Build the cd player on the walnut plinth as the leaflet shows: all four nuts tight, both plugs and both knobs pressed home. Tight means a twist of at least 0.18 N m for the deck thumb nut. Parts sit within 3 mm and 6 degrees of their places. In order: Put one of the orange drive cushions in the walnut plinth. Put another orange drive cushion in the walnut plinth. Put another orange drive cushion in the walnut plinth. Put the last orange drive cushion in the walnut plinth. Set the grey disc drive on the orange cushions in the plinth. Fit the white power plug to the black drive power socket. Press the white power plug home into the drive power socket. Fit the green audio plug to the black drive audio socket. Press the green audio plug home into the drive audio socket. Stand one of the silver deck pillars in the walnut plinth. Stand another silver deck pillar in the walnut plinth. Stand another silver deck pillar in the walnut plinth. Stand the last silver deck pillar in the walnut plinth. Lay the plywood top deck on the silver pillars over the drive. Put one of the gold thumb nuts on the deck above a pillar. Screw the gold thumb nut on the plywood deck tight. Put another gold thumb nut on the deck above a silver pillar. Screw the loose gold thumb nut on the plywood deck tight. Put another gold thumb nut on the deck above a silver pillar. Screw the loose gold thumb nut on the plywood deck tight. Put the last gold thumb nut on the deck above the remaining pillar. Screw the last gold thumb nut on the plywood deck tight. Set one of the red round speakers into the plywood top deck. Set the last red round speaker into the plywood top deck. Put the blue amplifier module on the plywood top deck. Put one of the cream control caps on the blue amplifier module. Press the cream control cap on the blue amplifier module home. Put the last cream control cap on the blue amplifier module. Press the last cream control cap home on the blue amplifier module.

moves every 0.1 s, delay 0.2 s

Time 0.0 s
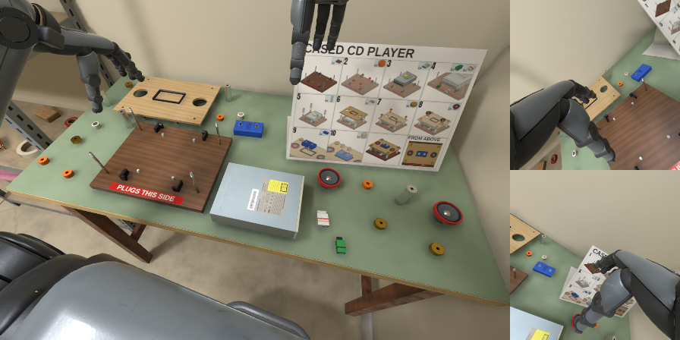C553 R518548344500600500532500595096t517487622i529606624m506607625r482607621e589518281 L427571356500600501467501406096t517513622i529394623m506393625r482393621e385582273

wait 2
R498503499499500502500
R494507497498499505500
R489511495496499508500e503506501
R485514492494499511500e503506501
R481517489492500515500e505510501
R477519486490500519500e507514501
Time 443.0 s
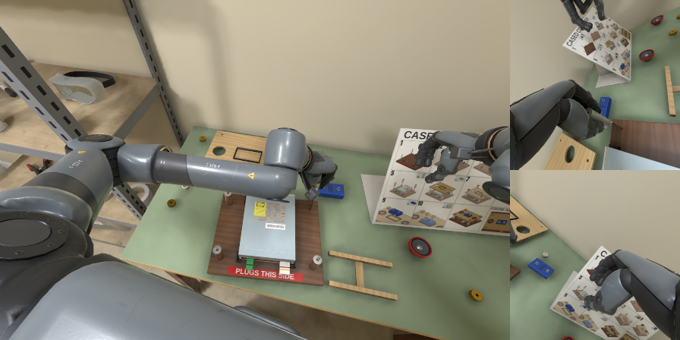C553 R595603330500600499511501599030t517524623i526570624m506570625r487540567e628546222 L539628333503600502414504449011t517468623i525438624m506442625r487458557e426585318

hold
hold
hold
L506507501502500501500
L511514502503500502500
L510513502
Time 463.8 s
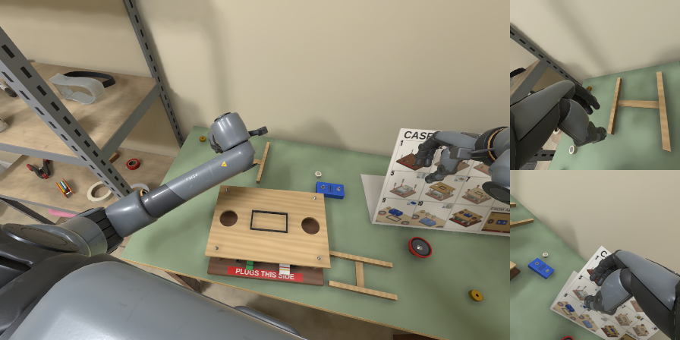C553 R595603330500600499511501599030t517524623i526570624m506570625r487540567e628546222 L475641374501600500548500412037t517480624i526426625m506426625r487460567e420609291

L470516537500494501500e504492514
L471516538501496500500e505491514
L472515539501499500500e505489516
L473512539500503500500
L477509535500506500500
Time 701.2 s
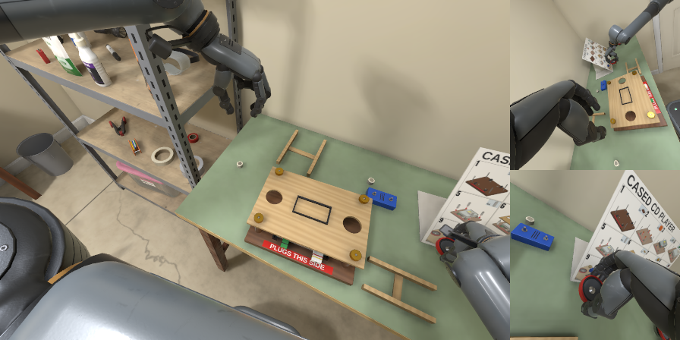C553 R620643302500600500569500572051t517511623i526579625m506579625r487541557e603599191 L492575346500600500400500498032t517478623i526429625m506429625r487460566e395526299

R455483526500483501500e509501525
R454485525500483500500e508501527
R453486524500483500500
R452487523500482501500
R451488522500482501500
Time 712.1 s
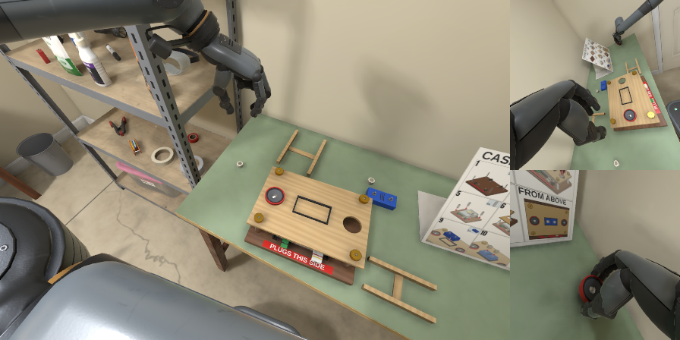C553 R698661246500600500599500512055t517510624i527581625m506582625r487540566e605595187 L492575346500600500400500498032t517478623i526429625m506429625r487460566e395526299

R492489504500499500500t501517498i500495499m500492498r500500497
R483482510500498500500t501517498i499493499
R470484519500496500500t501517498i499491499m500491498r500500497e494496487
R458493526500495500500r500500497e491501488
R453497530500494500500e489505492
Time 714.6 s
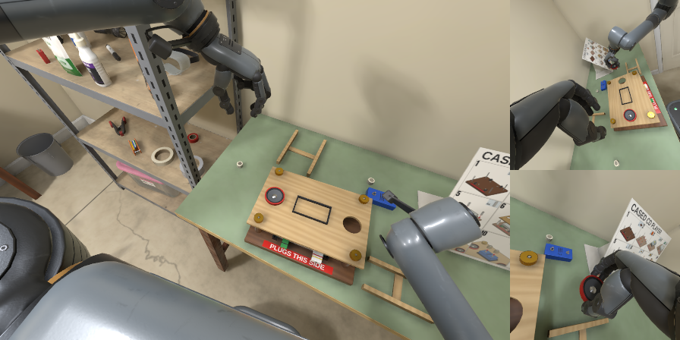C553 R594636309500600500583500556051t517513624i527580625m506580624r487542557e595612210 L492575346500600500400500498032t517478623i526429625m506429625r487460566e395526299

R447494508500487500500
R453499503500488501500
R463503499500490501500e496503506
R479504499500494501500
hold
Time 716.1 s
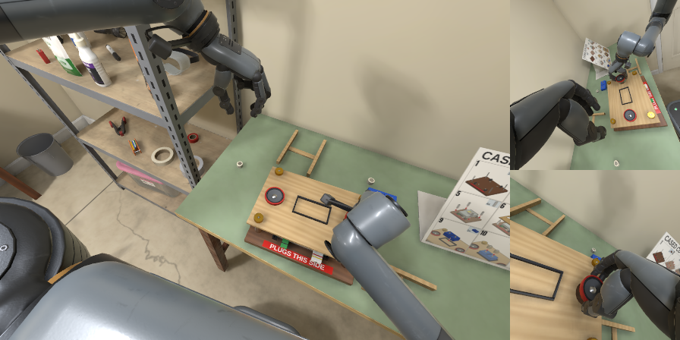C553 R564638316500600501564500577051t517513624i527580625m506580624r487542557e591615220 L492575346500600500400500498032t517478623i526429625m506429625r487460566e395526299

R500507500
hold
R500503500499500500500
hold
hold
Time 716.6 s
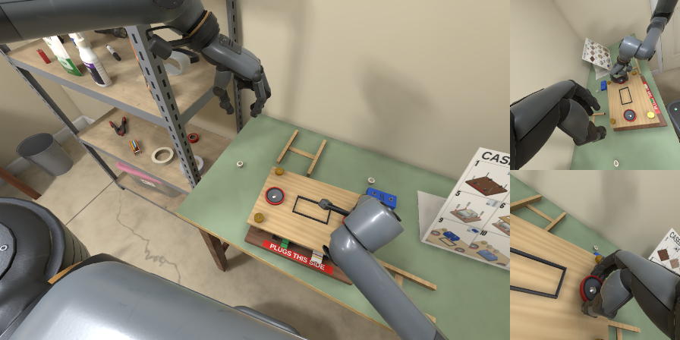C553 R565642316500600501564499577051t517513624i527579625m506580624r487542557e591615218 L492575346500600500400500498032t517478623i526429625m506429625r487460566e395526299

Rt501508500i500496500m500496500
Rt501500500i500499500m500499500
R500502500t500499500i500501500m500501500
Rt500499500i500502500m500502500
Rt500499500i500503500m500503500
R500501500t500498500i500504500m500504500
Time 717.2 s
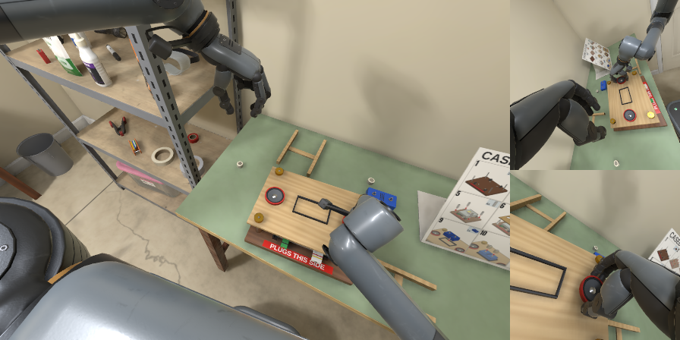C553 R565642316500600501564499577053t517510624i527580625m506581625r487542557e591615219 L492575346500600500400500498032t517478623i526429625m506429625r487460566e395526299

Rt500495500i501508500m500507500r500499503
R501499500i501509500m500507500r500499505
R504487502t500498500i501508500m500506500r500498506
R510476507i500503500m500501500r500499506
R524480516500498500500i500499500m500499500r500500505e512492512
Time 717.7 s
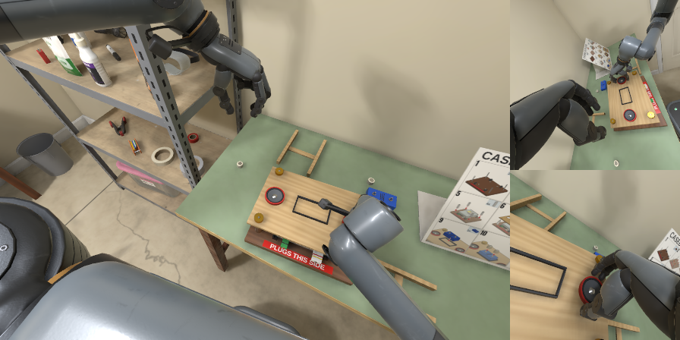C553 R565642316500600501564500577064t517506624i527586625m506587625r487541560e591615218 L492575346500600500400500498032t517478623i526429625m506429625r487460566e395526299

R537492523500496500500i500497500m500498500e517489510
R543501527500496500500m500498500e517488509
R544506529500495500500
R541512529500493500500
R537519529500492500500
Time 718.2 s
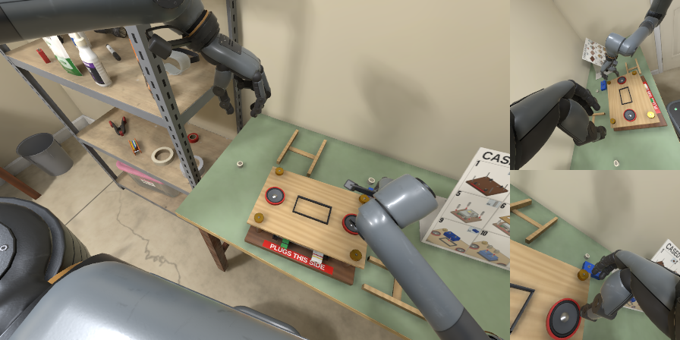C553 R579635325500600500561500580065t517506624i527587625m506588624r487541566e597611224 L492575346500600500400500498032t517478623i526429625m506429625r487460566e395526299

R533525530501490500500
R529528530501489500500
R524526526500490500500
R517522521501492500500
R508513512
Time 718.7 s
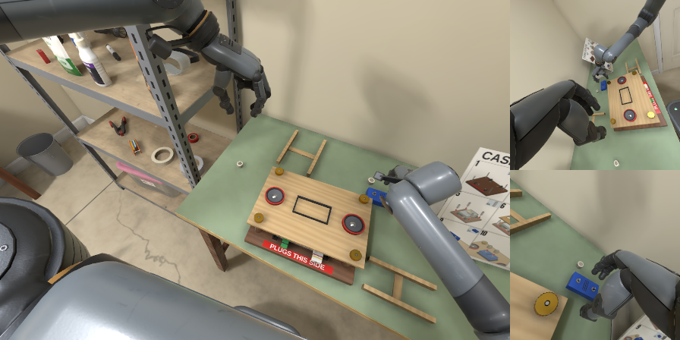C553 R598646342500600500547501588064t517506624i527587625m506587625r487541567e602606231 L492575346500600500400500498032t517478623i526429625m506429625r487460566e395526299

R502506504
R499501500500499499500
hold
R500500500500500500500
hold
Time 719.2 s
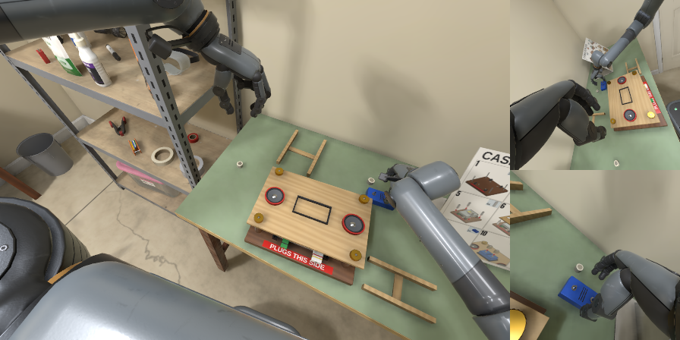C553 R603652348500600500540500592064t517506624i527587625m506587625r487541567e602605235 L492575346500600500400500498032t517478623i526429625m506429625r487460566e395526299

R500502499
R498509498
R497517497500499500500
R498520498
R499520499
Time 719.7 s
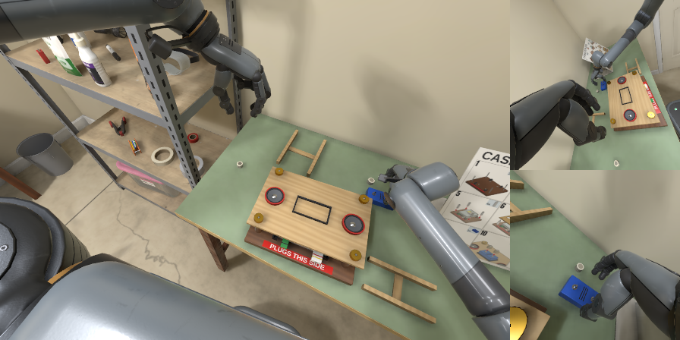C553 R602653348500600500540500592064t517506624i527587625m506587625r487541567e602606234 L492575346500600500400500498032t517478623i526429625m506429625r487460566e395526299

R500519500
R500516500
R500510499
hold
hold
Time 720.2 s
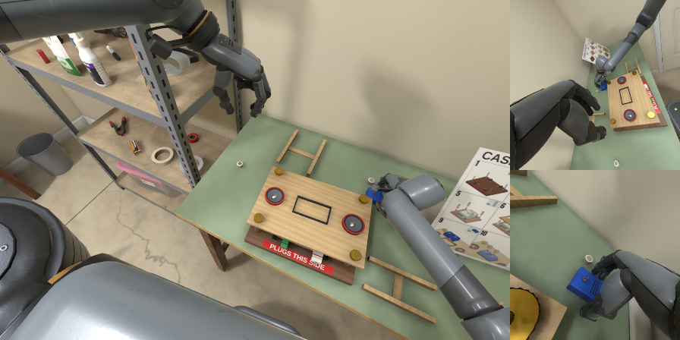C553 R602664347500600500539500592064t517506624i527587625m506587625r487541567e599608234 L492575346500600500400500498032t517478623i526429625m506429625r487460566e395526299

hold
R500501500
R500503500
hold
hold
hold
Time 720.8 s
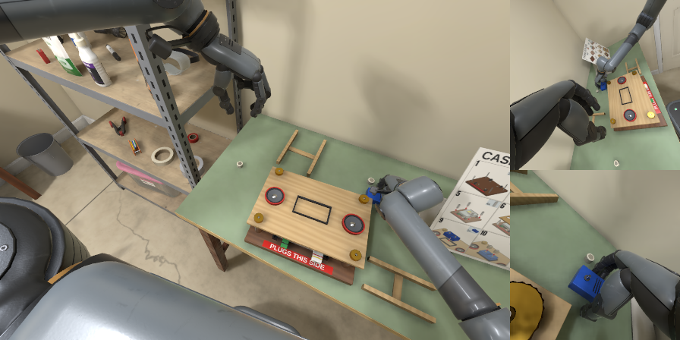C553 R602665347500600500539500592064t517506624i527587625m506587624r487541567e599608234 L492575346500600500400500498032t517478623i526429625m506429625r487460566e395526299

R500498501t500502500i500497500m500497500
R501494501t500505500i500495500m500495500
R501494501
R501497500t500504500i500495500m500495500
Rt500504500i500495500m500495500e504497500
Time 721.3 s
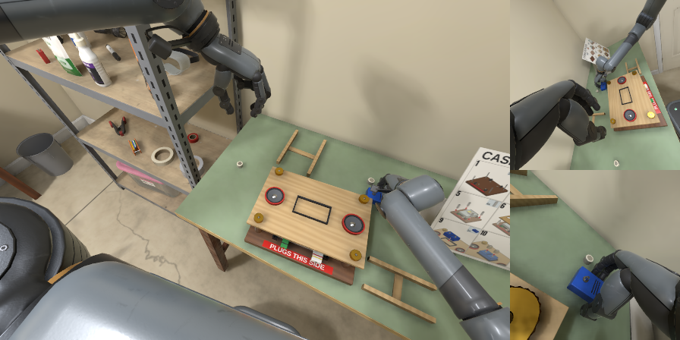C553 R602663347500600500539500592058t517509624i527583625m506583624r487541567e599608234 L492575346500600500400500498032t517478623i526429625m506429625r487460566e395526299

Rt500504500i500495500m500495500
Rt500504500i500495500m500495500
R500500500t500504500i500495500m500495500
Rt500504500i500495500m500495500
Rt500499500i500495500m500495500
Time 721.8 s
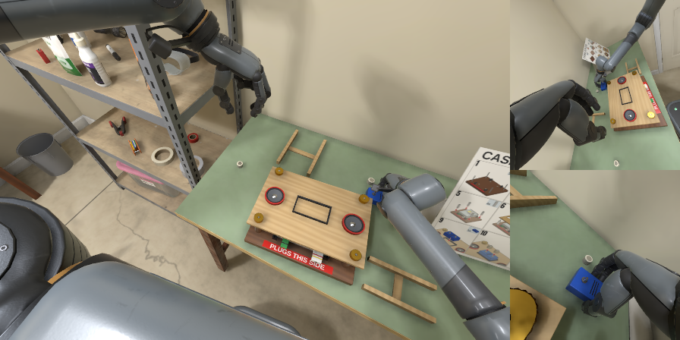C553 R602663347500600500539500592045t517514624i526576625m506576624r487541567e600607234 L492575346500600500400500498032t517478623i526429625m506429625r487460566e395526299

R500501500t500505500i500498500m500499500
Rt501512498i500496499m500497498r500500497
Rt501519497i500495499m500495498
Rt501517497r500500497
Rt501517497i499491498m500492498r500500497
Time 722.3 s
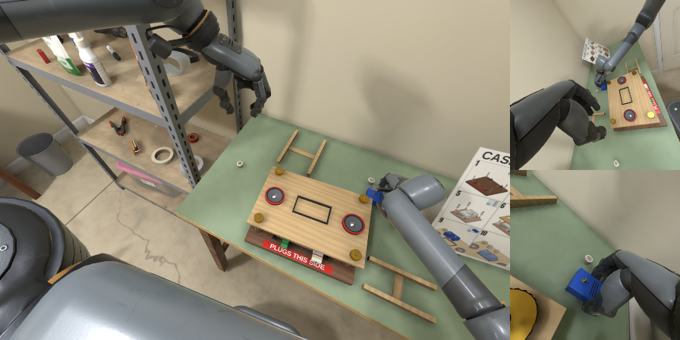C553 R602663347500600500539500592042t517516624i526574625m506574624r487541565e600607235 L492575346500600500400500498032t517478623i526429625m506429625r487460566e395526299

Rr500500497
hold
Rr500500497
R500498500
R498483500
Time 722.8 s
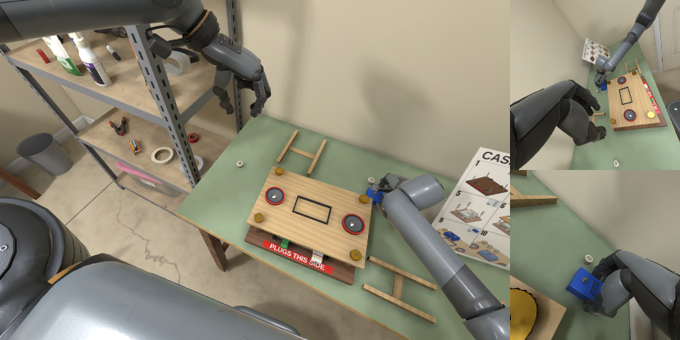C553 R602663347500600500539500592041t516517623i526574624m506574624r487541561e600607234 L492575346500600500400500498032t517478623i526429625m506429625r487460566e395526299

R493467502r500501498
R481460504
R469461506
R461464506r500501499
R457469505
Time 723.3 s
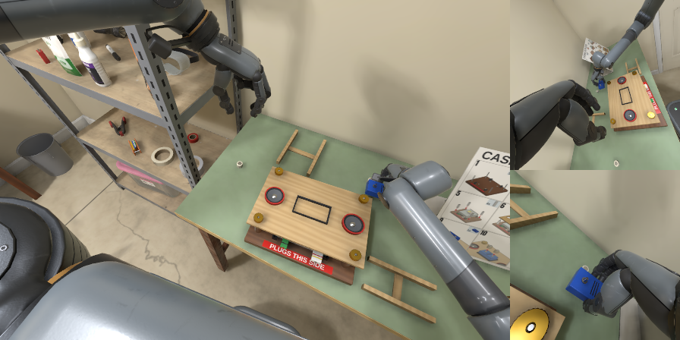C553 R597650348500600500539500592041t516517623i526574624m506574624r487542558e601606235 L492575346500600500400500498032t517478623i526429625m506429625r487460566e395526299

R454473501
R453477496e490503512
R452482489500499500500e490504507
R452488482e489507501
R454495475500499500500
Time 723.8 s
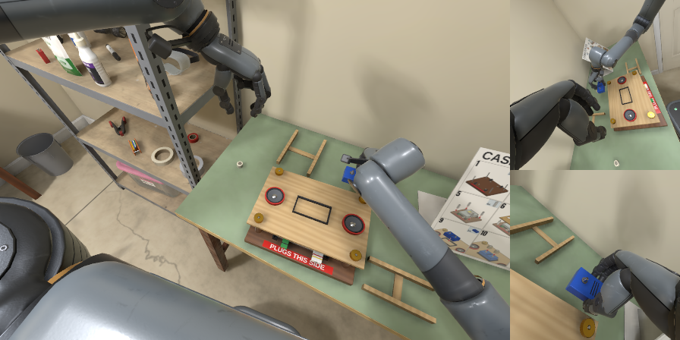C553 R573635348500600500539500592041t516517623i526574624m506574624r486542557e597608242 L492575346500600500400500498032t517478623i526429625m506429625r487460566e395526299

R456499471
R457500469
R458500469
R463500473
R470500479e490506498
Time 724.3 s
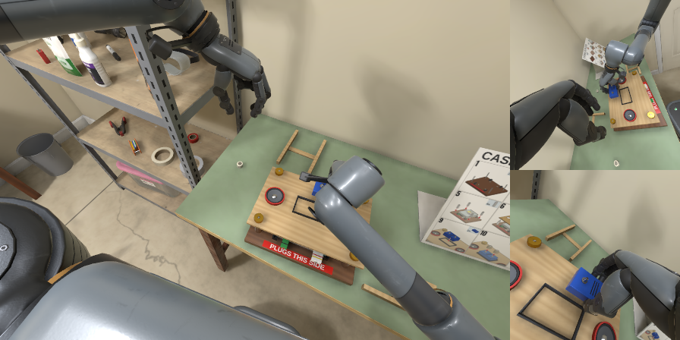C553 R548633333500600501538499593041t516517623i526574624m506574624r486542557e590613240 L492575346500600500400500498032t517478623i526429625m506429625r487460566e395526299

R483501488e495503500
Rt503516498e498501501
hold
hold
hold
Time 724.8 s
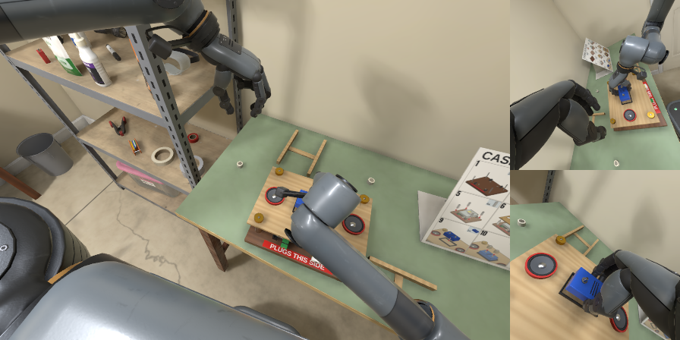C553 R538633325500600500538500593041t517516623i526574624m506574624r486542557e585616238 L492575346500600500400500498032t517478623i526429625m506429625r487460566e395526299

hold
R500508500
R501516500500499501500
R502515500
R503508501t500517497
R503505502
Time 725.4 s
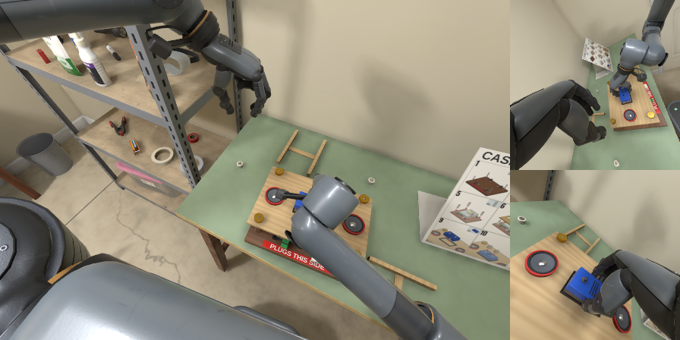C553 R538636326500600500537500593041t518516624i526574624m506574624r486542557e586616236 L492575346500600500400500498032t517478623i526429625m506429625r487460566e395526299

R502504501
R501504500
R501504500
hold
hold
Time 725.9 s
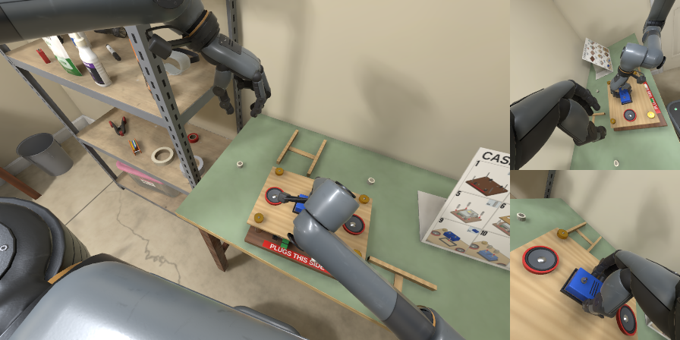C553 R539640326499600500537500593041t517516624i526574624m506574624r486542557e586616235 L492575346500600500400500498032t517478623i526429625m506429625r487460566e395526299

hold
R502501501
hold
R501501501
R500501501
R499501500
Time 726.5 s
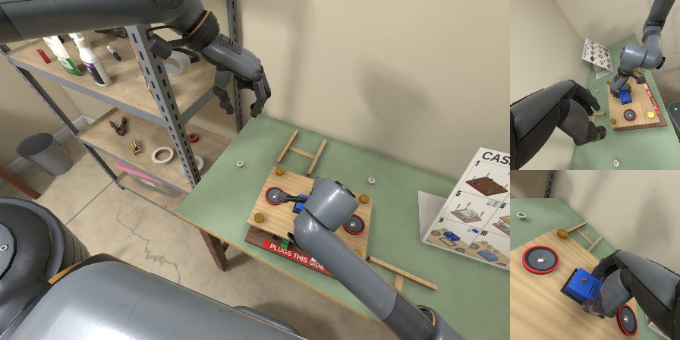C553 R539640327499600500537500593041t517516624i526574624m506573624r486542557e586616236 L492575346500600500400500498032t517478623i526429625m506429625r487460566e395526299

R498500499500500500500
R499500498
R500500497
R502500497
R503500498
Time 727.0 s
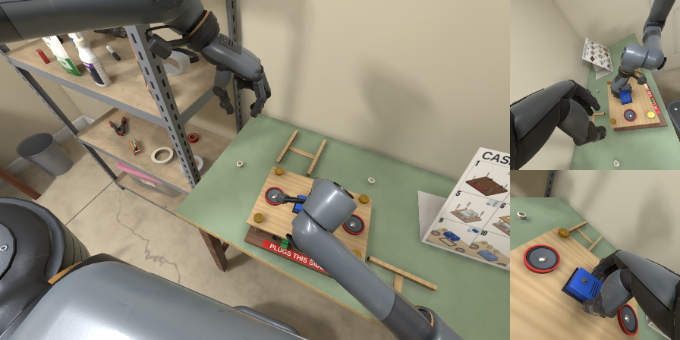C553 R539640326500600500537500593041t516516624i526574624m506574624r486542557e586616235 L492575346500600500400500498032t517478623i526429625m506429625r487460566e395526299

R503500500
R503500501
R503501502
R502501503
R501501501
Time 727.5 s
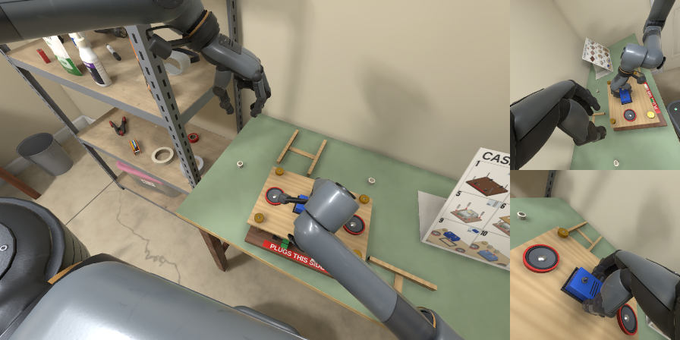C553 R539640326499600500537500593041t517517623i526574624m506574624r486542557e586616235 L492575346500600500400500498032t517478623i526429625m506429625r487460566e395526299

R500501499
hold
hold
hold
R500503499
R500504499
